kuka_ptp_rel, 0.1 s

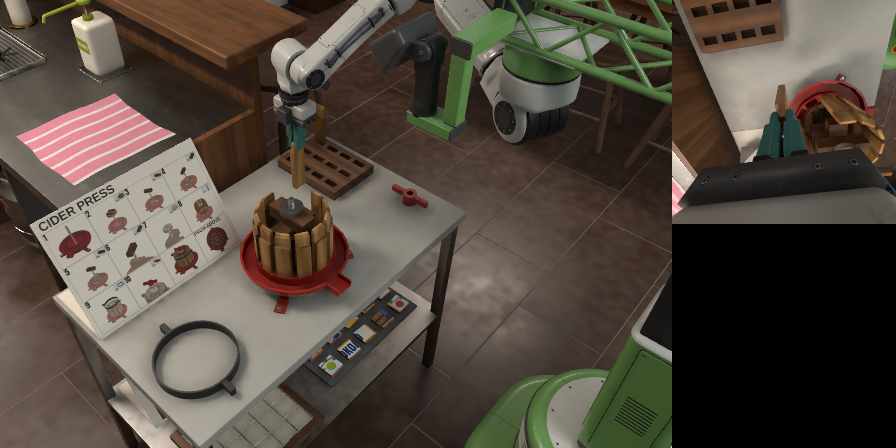R joints 24 115 -116 110 108 -59 -17, 830 142 258, 0 0 -100, -100 -3 0, 8. Torso joints 439. Base. Camera -80 1005 1172, 49 -54 -69, -74 -67 0

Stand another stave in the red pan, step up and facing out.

PTP_REL {A1 -1.47, A2 -2.99, A3 2.11, A4 0.31, A5 -3.06, A6 -2.77, A7 10.64}
GRIP(0.1)
SET_torso({t1 1.2})
